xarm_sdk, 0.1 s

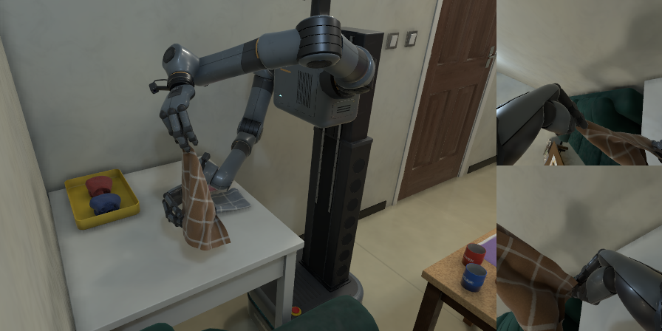R 607 155 919, 20 96 -21, 98 -20 2, 0, tips 16 38 124, 24 51 125, 6 49 125, -13 47 121. L 598 188 1140, -10 39 -92, -64 -73 -24, 0, tips 10 -54 119, 23 -37 119, 6 -60 130, -13 -48 120. Base. Camera 860 925 1477, -46 -76 -46, -86 51 0
right.set_servo_cartesian([607.2, 154.7, 919.0, 173.5, -78.0, 85.0])
right.set_gripper_position(0)
right.move_thumb(16.1, 37.7, 124.5)
right.move_index(23.8, 50.7, 125.0)
right.move_middle(5.6, 49.2, 125.2)
right.move_ring(-12.6, 47.1, 121.2)
left.set_servo_cartesian([597.9, 187.6, 1140.4, -165.5, 18.7, -36.4])
left.set_gripper_position(0)
left.move_thumb(10.2, -54.3, 118.6)
left.move_index(22.7, -37.4, 119.5)
left.move_middle(5.6, -60.1, 129.5)
left.move_ring(-12.6, -47.5, 120.5)
base.move(0.0, 0.0, 0.0)

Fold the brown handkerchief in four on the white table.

right.set_servo_cartesian([605.3, 139.3, 929.9, 168.2, -71.1, 90.7])
right.move_thumb(22.7, 78.8, 101.8)
right.move_index(21.8, 25.5, 112.3)
right.move_middle(5.6, 35.8, 117.4)
right.move_ring(-13.0, 47.0, 121.3)
left.set_servo_cartesian([596.1, 203.4, 1141.7, -167.5, 13.6, -43.0])
left.set_gripper_position(2)
left.move_thumb(21.2, -78.2, 104.6)
left.move_index(21.9, -27.8, 113.8)
left.move_middle(5.6, -37.0, 117.5)
left.move_ring(-12.6, -47.9, 120.5)
